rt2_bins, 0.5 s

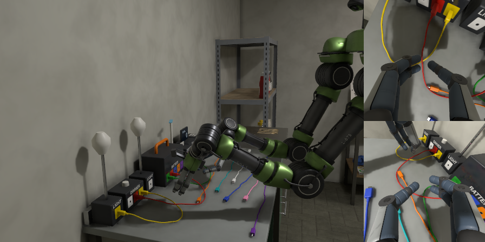R 653 78 92, 66 59 -46, 74 -58 33, 20, tips 0 -19 145, 12 18 146, -12 19 147. L 725 238 74, 46 7 -89, 13 -99 -1, 13, tips 0 15 146, 12 -15 146, -12 -14 146. Base. Camera 543 1237 526, 16 -97 -20, -99 -15 -4

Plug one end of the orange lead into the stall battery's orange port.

0 116 139 123 125 125 190 214 128 128 128 128 128 128 128 128 128 110 125 116 120 170 167 228 128 128 128 128 128 128 128 128 128 128 128 128
